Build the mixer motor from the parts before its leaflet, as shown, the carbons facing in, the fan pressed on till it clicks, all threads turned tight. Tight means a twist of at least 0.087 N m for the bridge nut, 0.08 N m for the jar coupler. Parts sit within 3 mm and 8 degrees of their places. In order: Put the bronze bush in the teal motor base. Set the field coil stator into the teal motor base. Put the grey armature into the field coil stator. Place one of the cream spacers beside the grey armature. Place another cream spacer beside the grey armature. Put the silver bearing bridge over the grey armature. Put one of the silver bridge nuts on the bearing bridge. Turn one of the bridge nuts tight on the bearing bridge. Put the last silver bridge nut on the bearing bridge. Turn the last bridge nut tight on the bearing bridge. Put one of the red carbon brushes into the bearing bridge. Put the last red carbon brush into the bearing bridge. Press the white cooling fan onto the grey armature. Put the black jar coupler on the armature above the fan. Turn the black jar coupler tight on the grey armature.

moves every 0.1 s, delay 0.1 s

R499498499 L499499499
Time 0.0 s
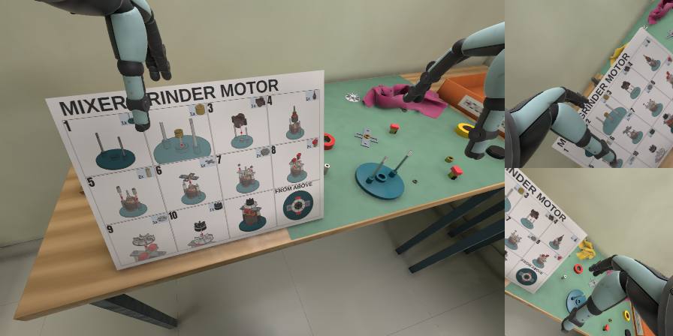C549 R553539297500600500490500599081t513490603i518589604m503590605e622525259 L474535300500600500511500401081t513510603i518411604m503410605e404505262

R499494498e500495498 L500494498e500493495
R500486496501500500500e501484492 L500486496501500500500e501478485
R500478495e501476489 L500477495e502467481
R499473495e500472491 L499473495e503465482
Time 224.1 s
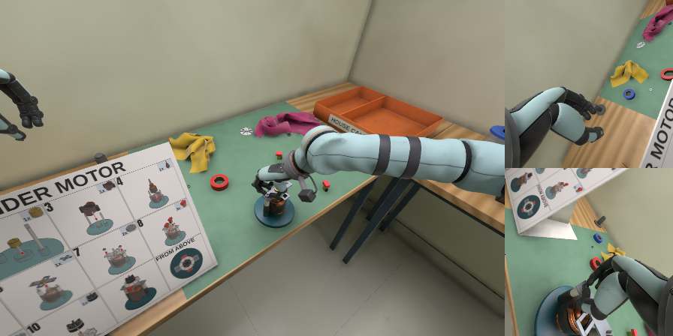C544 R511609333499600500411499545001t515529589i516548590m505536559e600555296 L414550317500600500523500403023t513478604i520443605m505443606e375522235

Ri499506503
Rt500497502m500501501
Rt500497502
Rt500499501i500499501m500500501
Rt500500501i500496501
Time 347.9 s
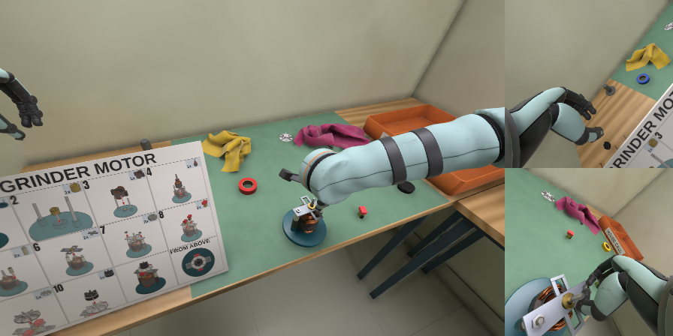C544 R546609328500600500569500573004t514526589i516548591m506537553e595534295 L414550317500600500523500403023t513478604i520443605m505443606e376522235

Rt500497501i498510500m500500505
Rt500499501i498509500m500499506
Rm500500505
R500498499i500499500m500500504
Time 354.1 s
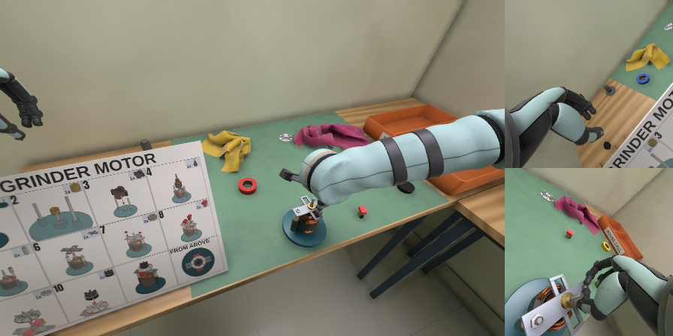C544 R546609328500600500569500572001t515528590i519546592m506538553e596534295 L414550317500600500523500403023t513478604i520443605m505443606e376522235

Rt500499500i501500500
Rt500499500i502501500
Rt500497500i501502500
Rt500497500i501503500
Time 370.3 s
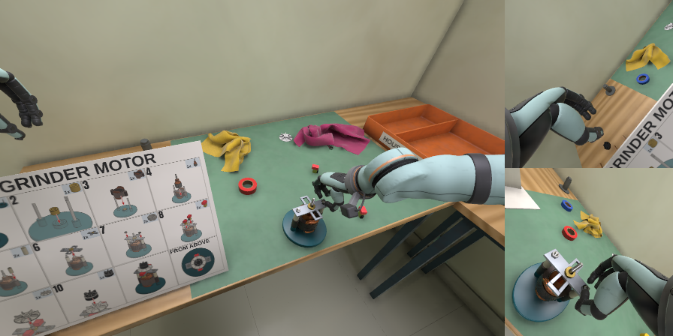C544 R545609328500600500454500589003t515527589i515551590m505536561e619542275 L414550317500600500523500403023t513478604i520443605m505443606e375522235

R500500499t501510496i502491496m500500498
R500501499t501512494i502489494m500500497
R500502500500499500500t500498502i499504503m500500502
R500503500i498507504m500500502
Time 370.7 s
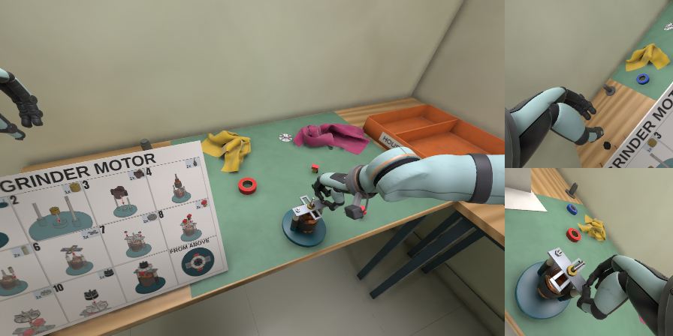C544 R545609329500600500450500587000t515529589i516546588m505536560e619542275 L414550317500600500523500403023t513478604i520443605m505443606e375522235

Rt500496502i498508504
Ri498509505m500501501
Rt500499500
Ri499503502
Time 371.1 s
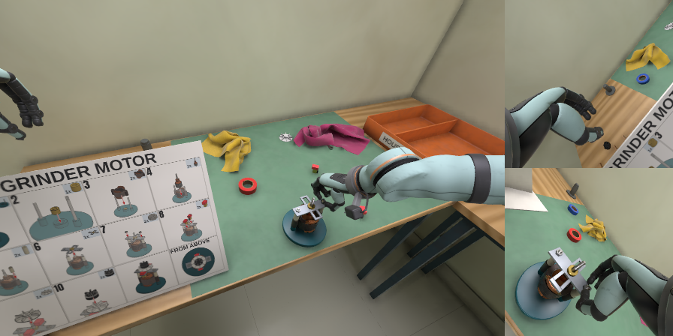C544 R545609329500600500450500587005t515527590i515552591m505537562e620542275 L414550317500600500523500403023t513478604i520443605m505443606e376522235

Rt500502501i500500502
Rt500505500i500496501
hold
Rt500499500i500495500
Ri500496501
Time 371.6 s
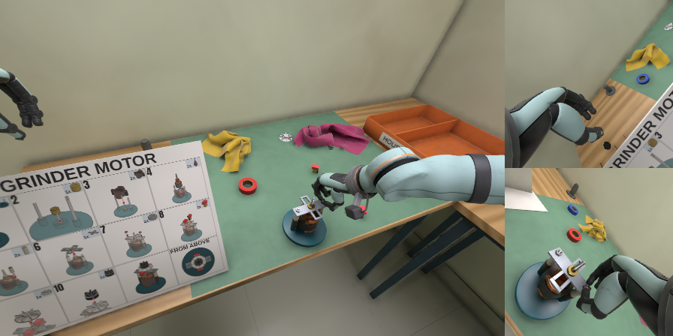C544 R545609329500600500450500587001t515529591i515549591m505537562e620542275 L414550317500600500523500403023t513478604i520443605m505443606e376522235

Rt500501499i500499499
Rt501509496i501494497m500500498
Rt502515492i502490493m500500497
Rt502516491i503487492
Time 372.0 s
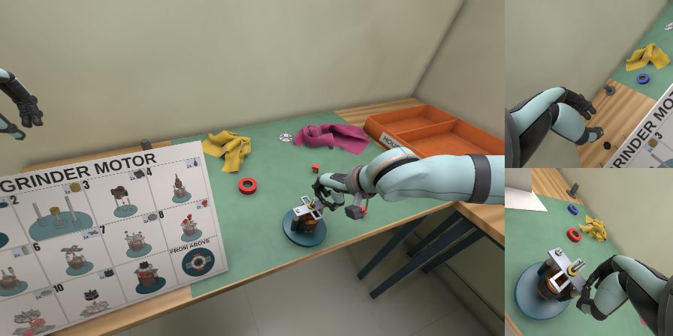C544 R545609329500600500450500587001t515528590i516547591m505537561e620542275 L414550317500600500523500403023t513478604i520443605m505443606e376522235

Rt502517491i503486492m500500497
hold
Ri503486491m500500497
hold
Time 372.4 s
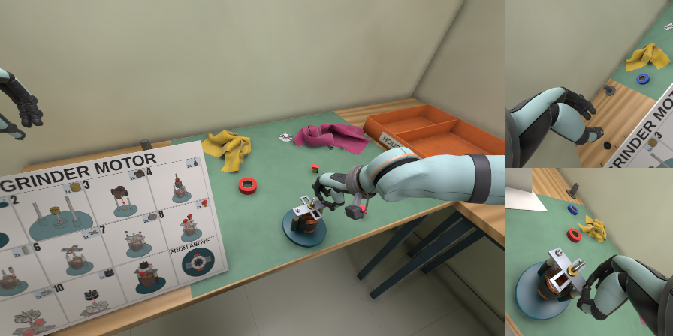C544 R545609329500600500450500587001t515529590i516547591m505537558e620542275 L414550317500600500523500403023t513478604i520443605m505443606e376522235

R500502499500502500500
R500502499500510500500m500500498
R501502499500520500500
R501502498500527500500
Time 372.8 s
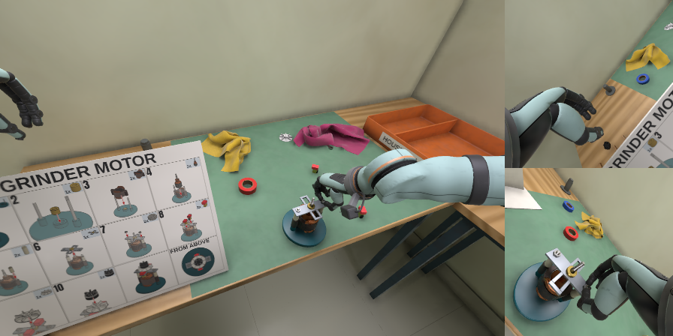C544 R545609329500600500459500591001t514529590i516547591m506537556e619542276 L414550317500600500523500403023t513478604i520443605m505443606e375522235

R501502498500531500500m500500498
R501502498500533500500
R501502498500533500500e479499523
R501502498500530500500
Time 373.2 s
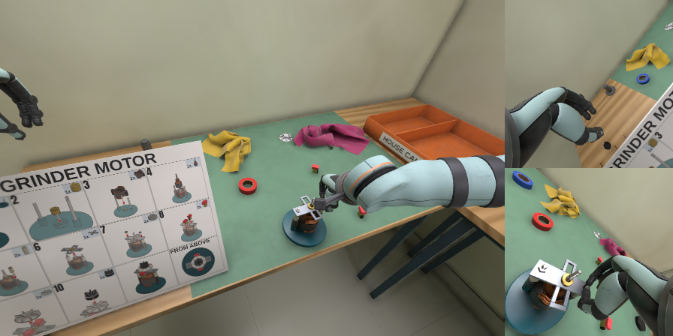C544 R546609328499600500505500600001t513529590i516547591m506537553e615544282 L414550317500600500523500403023t513478604i520443605m505443606e376522235

R501502499500526499500
R501501499500516499500
hold
R501502499499502500500
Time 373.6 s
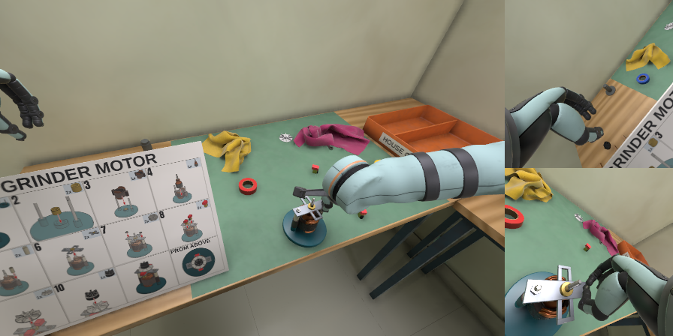C544 R546610328500600501535499594001t512529590i516547591m506537553e607542289 L414551317500600500523500403023t513478604i520443605m505443606e376522235

hold
R501502499500501500500
hold
Rt504514493i502488493m500501499
Rt502505498i501495498m500501500
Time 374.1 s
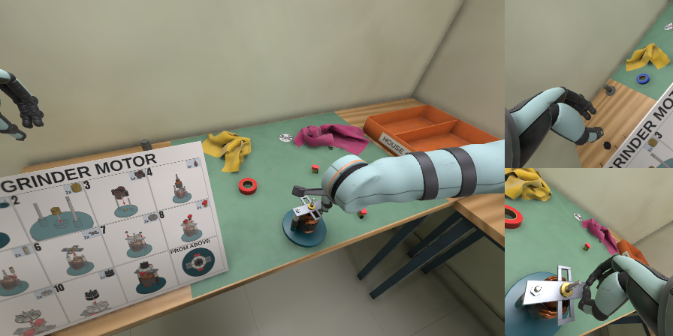C544 R546610328500600500535500593001t512529590i516547591m506537553e607542289 L414551317500600500523500403023t513478604i520443605m505443606e376522235

Rt500499500i499500500m500499500
Ri499501500m500499501
Rt500498500i500503500
Rt500497500i500504500
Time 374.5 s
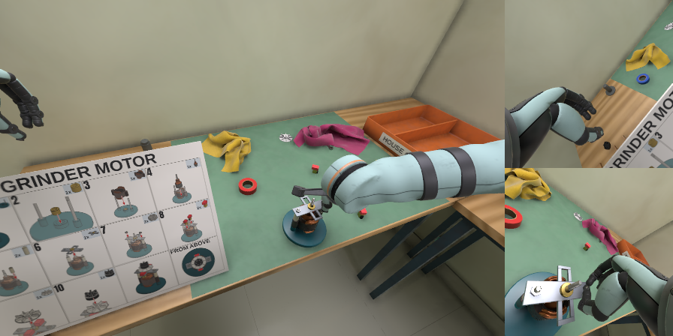C544 R546610328500600500536500593002t512528590i516548590m506537553e607542289 L414551317500600500523500403023t513478604i520443605m505443606e376522235

Rt500493502i499508501m500500501
Rt501493502i498509501m500500504
Rt502493502i498508502m500500505
Ri498506502m500500505
Rt502498501i499503501m500500506
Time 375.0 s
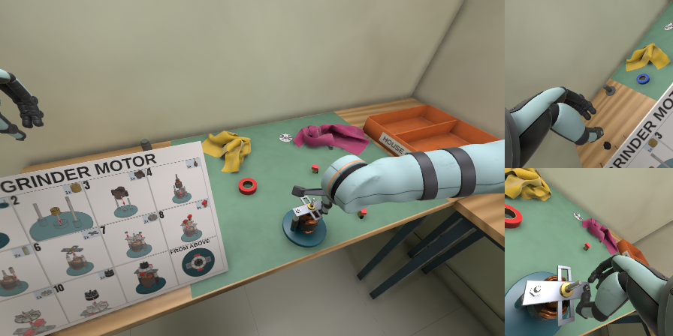C544 R546610328500600500536500593010t513523590i515556591m506537557e607542289 L414550317500600500523500403023t513478604i520443605m505443606e376522235

R500499499t501501500i500497499m500500504
R500498499t501506499i501491497m499500500
R500497499t501511497i502487495m500500497
R500496498t501510496
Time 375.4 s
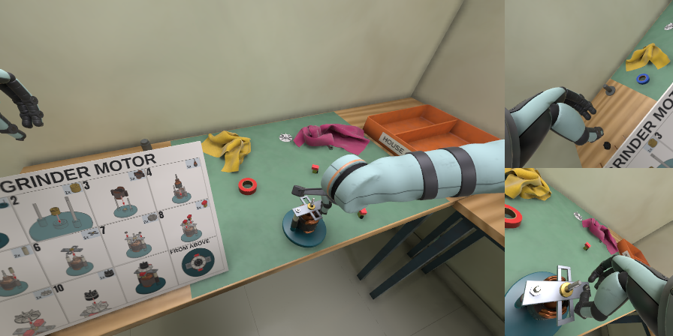C544 R546610328500600500536500593010t514524590i514555591m505536562e607542289 L414550317500600500523500403023t513478604i520443605m505443606e375522235

Rt500497501i499504502m500500502
R501497500t500494502m500500502
Rt500492503
Rt500497501m500500501
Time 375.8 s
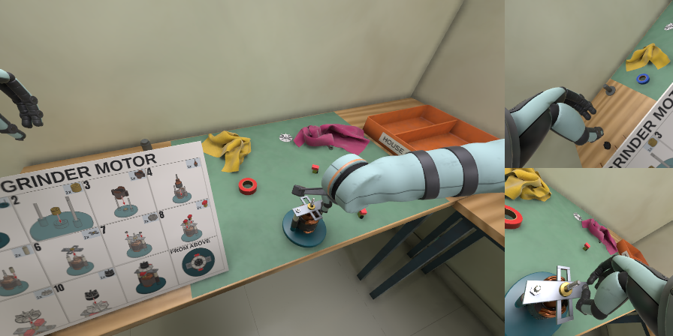C544 R546609328500600500536500593008t514524590i515554591m505536561e607542289 L414550317500600500523500403023t513478604i520443605m505443606e376522235

hold
hold
R500498499500484500500t500501500
R500498500500466500500
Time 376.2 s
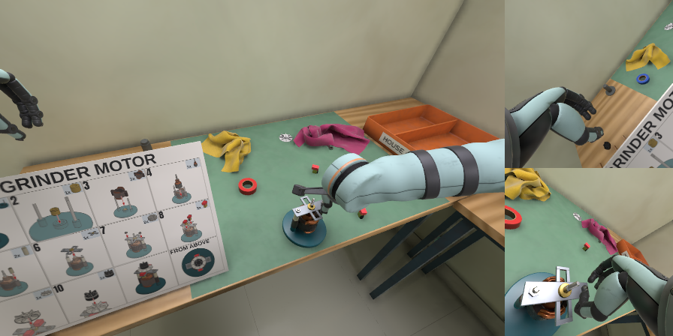C544 R546609328500600500532500595010t514523590i514555592m505536562e607542289 L414550317500600500523500403023t513478604i520443605m505443606e376522235

R501499499500457500500
R501499499500454501500
R500499500500456501500
R500498500501462501500
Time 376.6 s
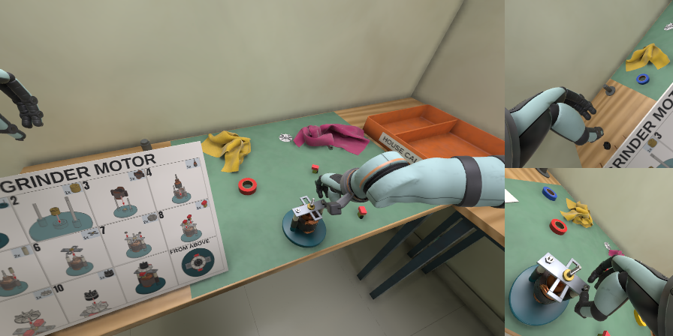C544 R545609328501600499469501595010t514523591i514556592m505536562e617544279 L414550317500600500523500403023t513478604i520443605m505443606e375522235

R500498501501477501500
hold
hold
hold
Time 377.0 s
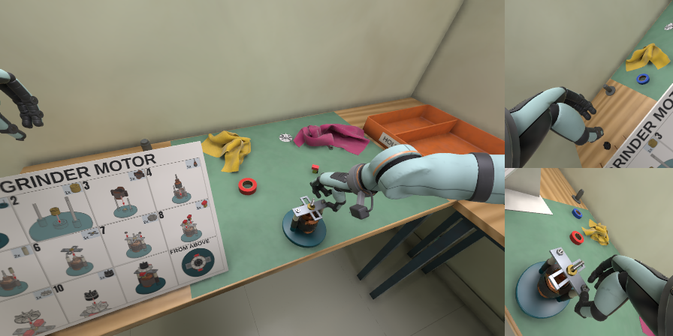C544 R545609329500600500444500583010t514523591i514556592m505536562e620543274 L414550317500600500523500403023t513478604i520443605m505443606e375522235

R499499497500486500500t500502500i500497500
R498499497500472500500t500502499i500498499
R499498499500472500500t501507497i501493497m500500498
R500499500500478500500t500501500i500499500m500500501e498499504
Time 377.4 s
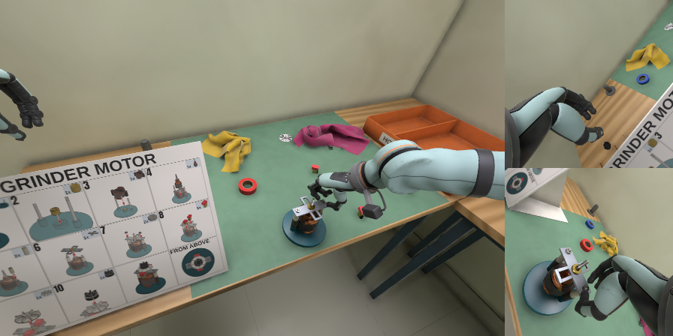C544 R545609328500600500424500565007t514525590i515554591m505536562e621543274 L414550317500600500523500403023t513478604i520443605m505443606e375522235

R500500499500488501500t501504498i501495498m500500499
R500501498500496500500t500498501i500501501m500500501
R500502499t500501500i500498500
R500502499t500499502i500502502
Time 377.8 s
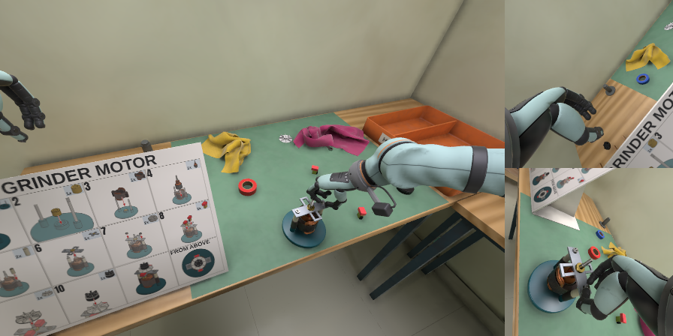C544 R545610328500600500415500553003t515528589i515550590m505536561e620543275 L414551317500600500523500403023t513478604i520443605m505443606e375522235

R500501499
Rt500499501i499503502
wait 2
Ri500497501
hold
Ri500496501
Ri500496501
Ri500496501
Rt500504499i500498499
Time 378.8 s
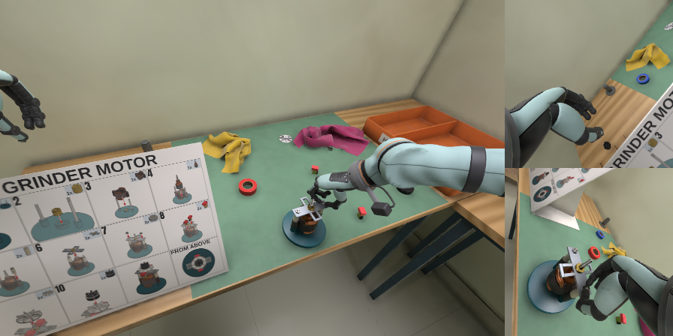C544 R545610329500600500415500553002t515526590i516546591m505536562e620543275 L414551317500600500523500403023t513478604i520443605m505443606e376523235

Rt501513494i502492494m500500498
Rt502519489i503486489m500500497
Rt503520488i504483488
Rt503520488m500500497
Rm500500497
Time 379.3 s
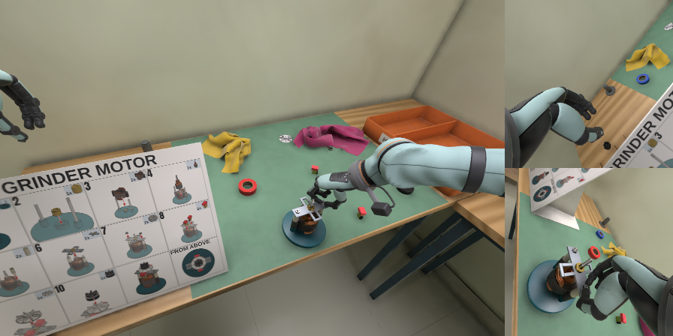C544 R545610329500600500415500553001t514528590i516547591m505536559e620543275 L414551317500600500523500403023t513478604i520443605m505443606e375522235

Ri504482487
Rm500500497
R501502499500506500500
R501502499500517500500
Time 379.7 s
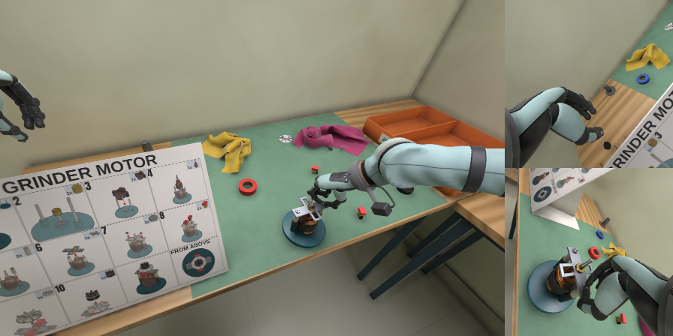C544 R545610329500600500416500554000t514528590i516547591m505536556e620543275 L414551317500600500523500403023t513478604i520443605m505443606e375523235

R502502498500526500500t504520487m500501498
R502502498500532500500
R502502498500533500500
R502502498500530500500
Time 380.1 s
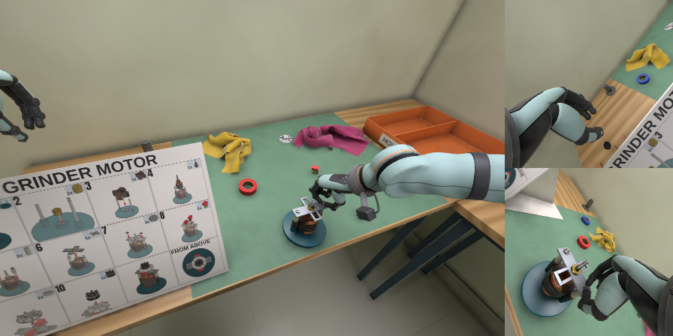C544 R545610329500600500444500583001t513529590i516547591m505537553e620543275 L414551317500600500523500403023t513478604i520443605m505443606e376523235

R501502499500522500500
R501502499500511500500
hold
hold
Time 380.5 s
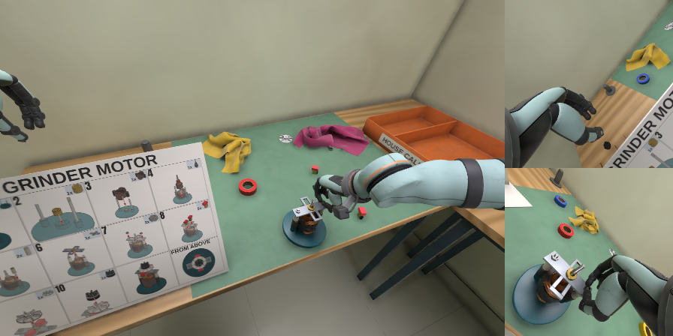C544 R545610329500600500466500594001t511528590i516547591m505537553e619544278 L414551317500600500523500403023t513478604i520443605m505443606e376523235

Rt506516491i503486491
Rt502506497i501495497
Rt500499500i500501500
Rt500498500
Rt500497500i500502500
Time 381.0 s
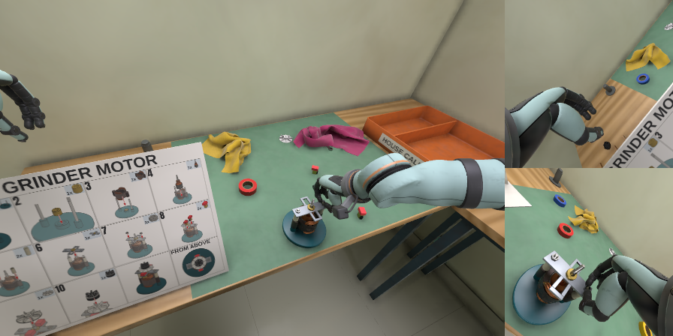C544 R545610329500600500466500594001t511528590i516547591m505537553e619544278 L414551317500600500523500403023t513478604i520443605m505443606e376523235

Rt500497501i499503501
Rt501494501i499508501m500500501
Rt502493501i498510501m500499505
Rt503494501i498510501m500500505
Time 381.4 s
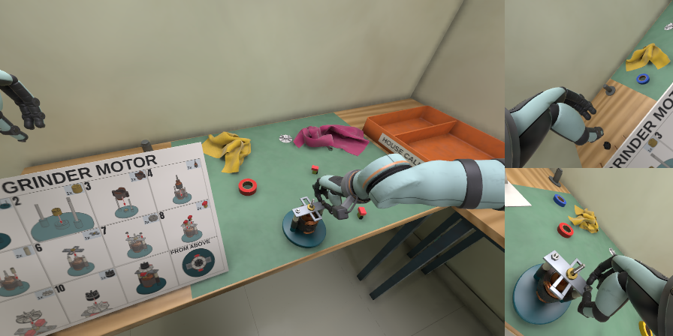C544 R545610328500600500467500594009t511523590i515552590m505537555e619544278 L414551317500600500523500403023t513478604i520443605m505443606e375522235

Rt504496501i498508502m500500505
Rt504497502i500501501m500500505
R500498499i500498500
R500497498t503498502i501497500
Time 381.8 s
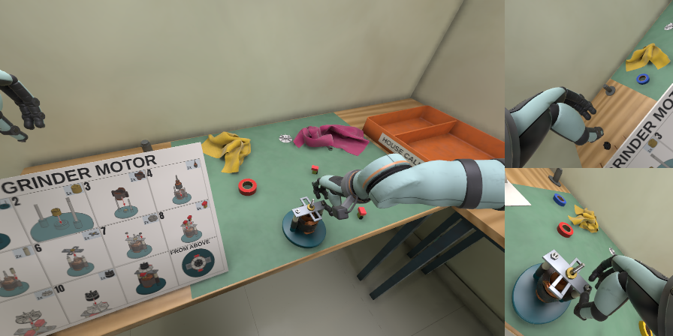C544 R545610328500600500467500594013t514521589i514559592m505537561e618544277 L414551317500600500523500403023t513478604i520443605m505443606e375522235

R501497499i500498500
R501496499t500502500
Rt498503500
R500498499
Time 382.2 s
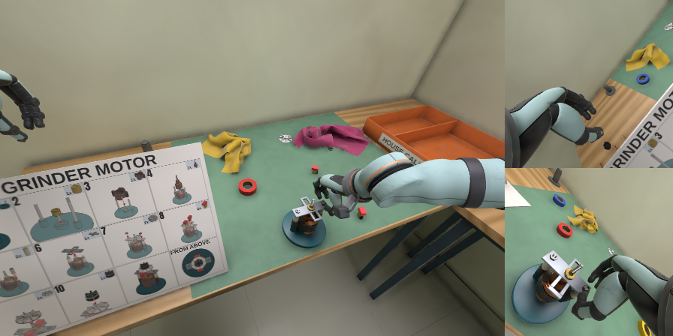C544 R545609328500600500467500594012t516521591i514556592m505536562e619544277 L414551317500600500523500403023t513478604i520443605m505443606e375522235

hold
hold
R500499499500483500500t500500499i500499499
R500499499500468500500t500503498i501496498m500500499
R501498500501477500500t500500499i500499499m500500501
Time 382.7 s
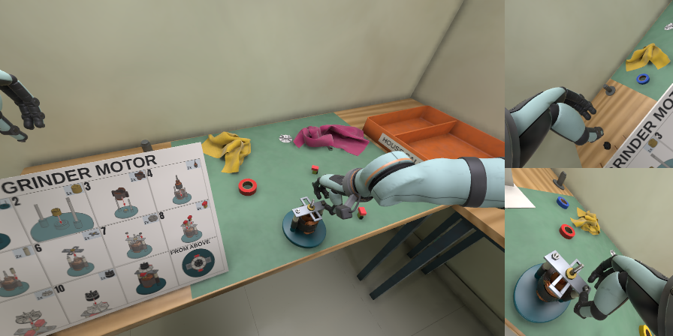C544 R545610328500600499451501587011t514523591i514556591m505536562e620543275 L414551317500600500523500403023t513478604i520443605m505443606e376522235

R501498500501492500500t500502499i500497499m500500499
Rt500499501i500502501m500500501
hold
R500498499500499500500t500501501i500499501
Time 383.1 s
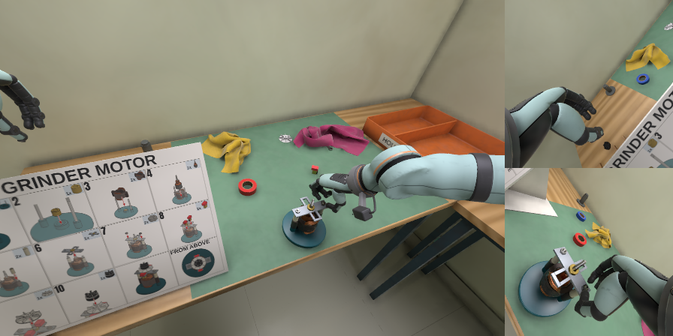C544 R545609328500600500439500580009t514524590i515554591m506536562e620543274 L414551317500600500523500403023t513478604i520443605m505443606e375522235

R500498499500497501500t500502500i500498500e498497501 Le501500502
R500498500500495501500t501508497i501492497m500500498
R500499500500495500500t500501500i500499500m499500500
R500500499500496500500t501506498i501495498m500500499
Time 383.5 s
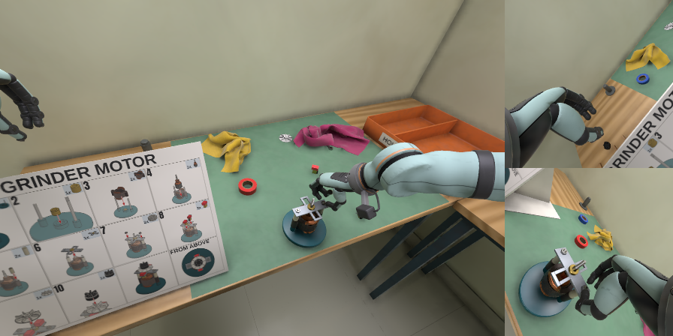C544 R545609329500600500435500576002t515528589i515550590m505536561e620541274 L414551317500600500523500403023t513478604i520443605m505443606e375522235

R500500498500498500500t500498502i500502502m500500501
R500502499t500499500i500498500
R500503499t499497502i499503502
R500504499
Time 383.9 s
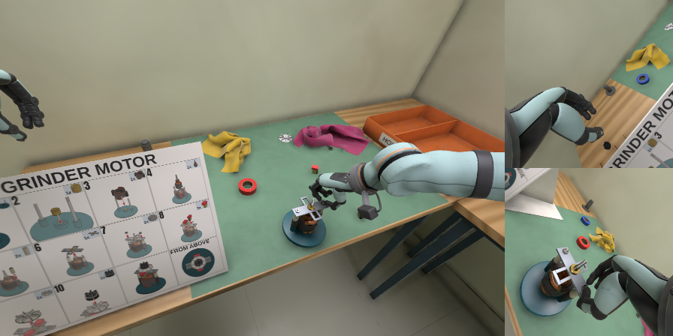C544 R545609329500600500433500574001t515529588i515550591m505536562e620542274 L414551317500600500523500403023t513478604i520443605m505443606e375522235

Rt500496504
Rt501495504i500501500
Rt501495505
Rt501494505
Rt500495504i500497500
Rt500497503i500495500
Ri501495500
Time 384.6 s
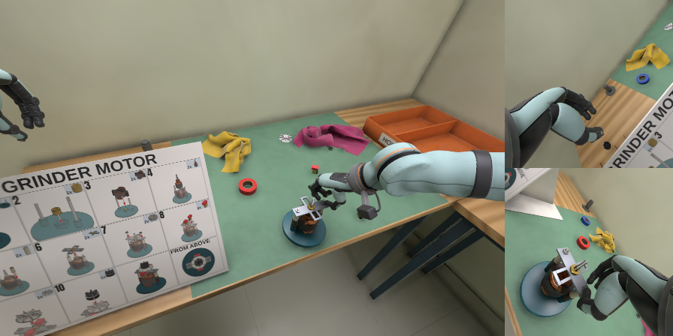C544 R545609329500600500433500574002t514529588i515551592m505536562e620542275 L414551317500600500523500403023t513478604i520443605m505443606e376522236

Ri501495500
Rt501497503i501495500
hold
Rt501501501i500497497m500500499
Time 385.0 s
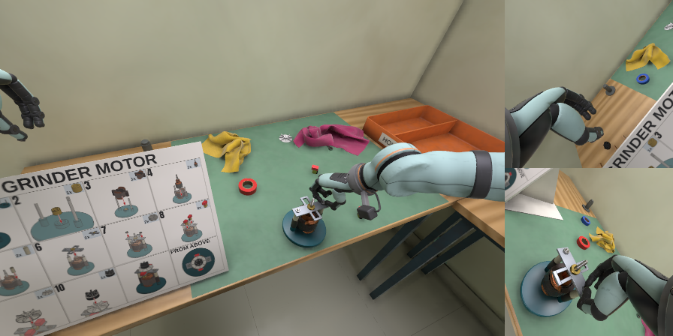C544 R545609329500600500433500574000t514529588i516546593m505536562e620542275 L414551317500600500523500403023t513478604i520443605m505443606e376522236

Rm500500498
Rt501503501i501496497
Ri501495498m500500498
Rt501503501m500500498
Rt501504501i501493497
hold
R501503499500501500500t501505500i501492496m500500499
R501503499500511500500
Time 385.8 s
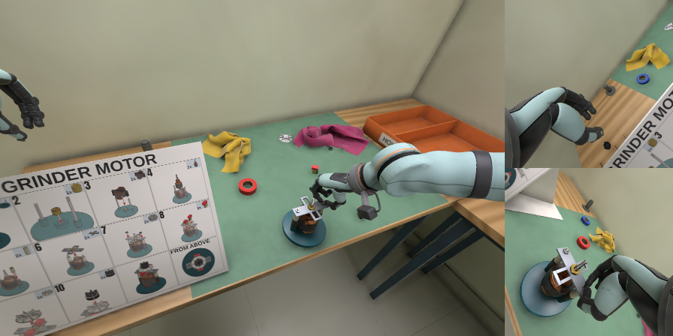C544 R545609329500600500433500574000t514529588i516546592m505536559e620542275 L414551317500600500523500403023t513478604i520443605m505443606e376522235

R502504499499523499500t501506499i502491495m500500498
R502504499499530500500
R502503499500532500500t502507499i502490494
R502503499501531500500
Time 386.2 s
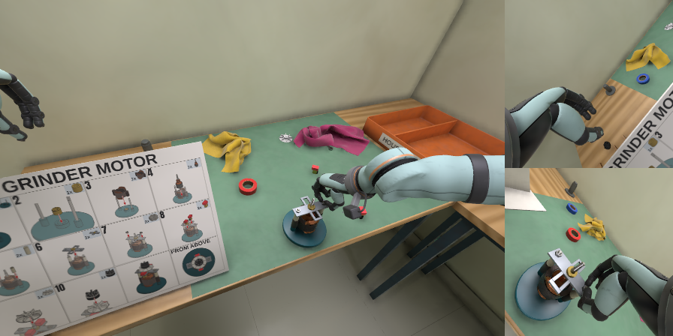C544 R545610329500600499457501590000t513530588i517546592m505537557e619543276 L414551317500600500523500403023t513478604i520443605m505443606e376522236

R501503499501527500500t503508498i501489492m500501499
R501503499500517500500
Rt504510497i502488491
hold
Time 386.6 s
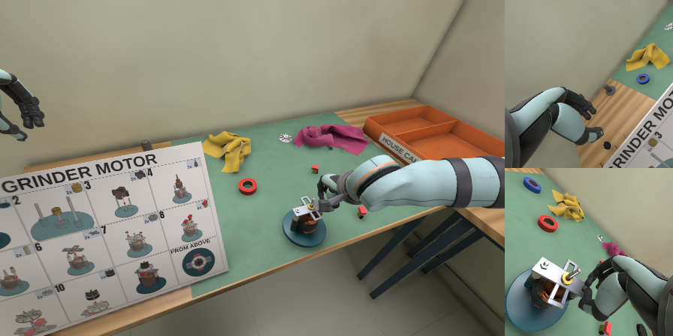C544 R546609329500600500494500600000t513530588i516546592m505537556e615544282 L414551317500600500523500403023t513478604i520443605m505443606e376522235

hold
Rt502505498i502493496
Rt499500500i501500500
Rt500499500i500501500
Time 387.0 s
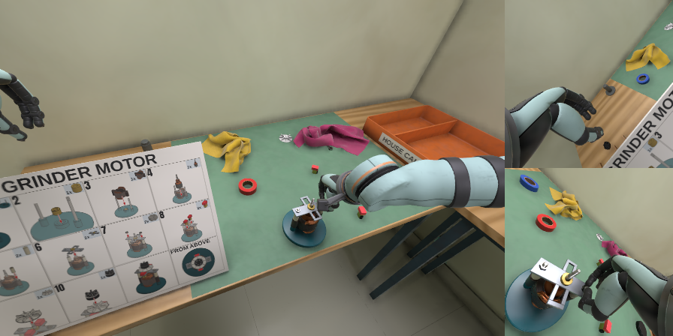C544 R546609329500600500494500600000t513530588i516546592m505537556e615544282 L414551317500600500523500403023t513478604i520443605m505443606e376522235

Rt499498500i499502500
Rt500497501i500503500
Rt500496502i499504501
Rt500491505i498510501m500499502
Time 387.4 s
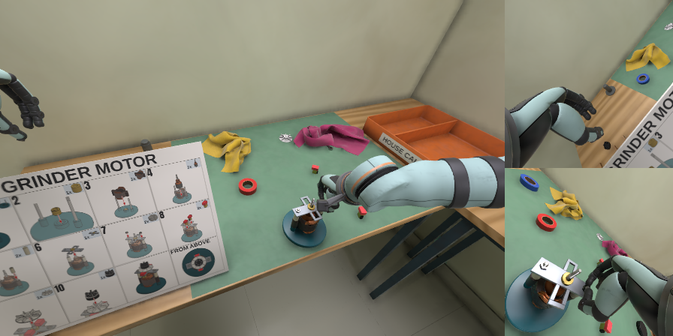C544 R546610329500600500494500600001t512528586i516548591m505537556e615544282 L414551317500600500523500403023t513478604i520443605m505443606e376522235

Rt501490505i498511501m500499504
Rt502489505i498510501m500500505
Rt502494503i499502500m500500504
R501499498t502497502i500498500
